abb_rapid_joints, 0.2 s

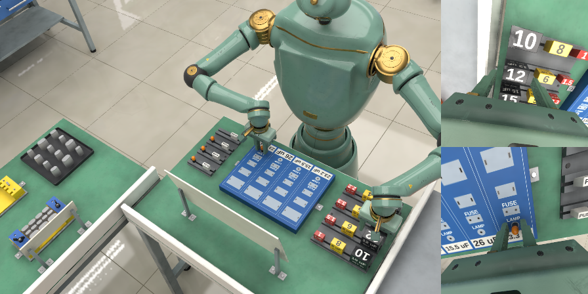R joints 81 32 -93 122 103 -106 127, 366 -93 49, 0 1 -100, -6 -100 -1, 25. L joints 69 60 -61 89 113 -112 58, 510 405 88, -1 0 -100, -6 -100 0, 73. Torso joints 292. Base. Camera 1229 506 1333, -47 -44 -76, -57 81 -12
T_ROB_R: MoveAbsJ [80.5,31.9,-93.0,121.9,103.3,-105.7,127.4], vmax, fine, tool0;
T_ROB_R: g_MoveTo 25.5;
T_ROB_L: MoveAbsJ [69.2,60.4,-61.2,89.0,112.6,-112.4,58.3], vmax, fine, tool0;
T_ROB_L: g_MoveTo 73.0;
Set_torso [292.2];
Set_base [0.0,0.0,0.0];

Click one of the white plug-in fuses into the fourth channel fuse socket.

T_ROB_R: MoveAbsJ [84.9,33.1,-92.2,124.1,108.6,-106.9,128.7], vmax, fine, tool0;
